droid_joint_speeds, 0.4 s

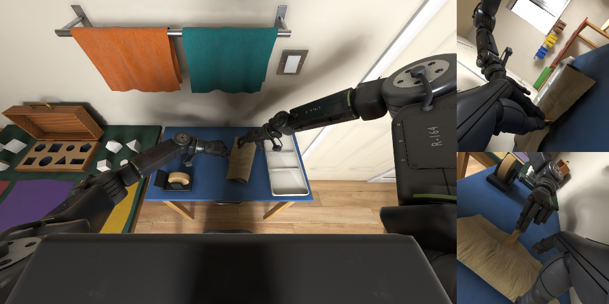R joints 100 29 -143 94 -19 11 104, 494 -96 871, 0 0 -100, 27 96 0, 81, tips 13 -11 103, 20 88 105, 5 90 105, -8 34 55, -18 33 50. L joints 37 31 -63 75 129 -50 -109, 471 9 844, 13 -60 -79, 19 80 -57, 0, tips 14 -32 106, 21 -40 105, 6 -38 106, -8 -36 47, -18 -35 43. Torso joints 781. Base. Head 0 58. Camera 123 0 1437, 53 0 -85, 0 -100 0

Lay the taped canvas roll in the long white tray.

[-0.03, -0.01, 0.01, -0.02, 0.00, -0.01, 0.00, 0.07, 0.000, 0.020, 0.003, 0.000, -0.015, 0.000, 0.000, -0.011, 0.000, 0.000, 0.000, 0.000, 0.000, 0.000, 0.000, 0.00, 0.00, 0.00, 0.00, 0.00, 0.00, 0.00, 1.00, 0.000, 0.000, 0.000, 0.000, 0.000, 0.000, 0.000, 0.000, 0.000, 0.000, 0.000, 0.000, 0.000, 0.000, 0.000, 0.000, 0.000, 0.000, 0.000, 0.00, 0.00]
